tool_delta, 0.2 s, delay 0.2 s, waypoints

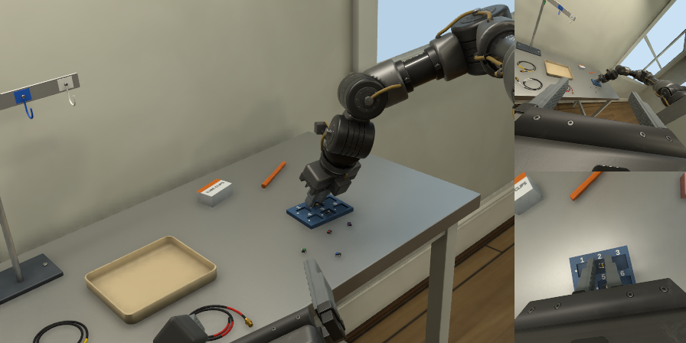R 78 659 1169, -29 85 44, 83 0 56, 18. L -28 361 457, -6 7 100, 91 -40 8, 110. Camera 684, -3 45 89, 100 7 0

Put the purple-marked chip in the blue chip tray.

R507500487495499509500 L500500500
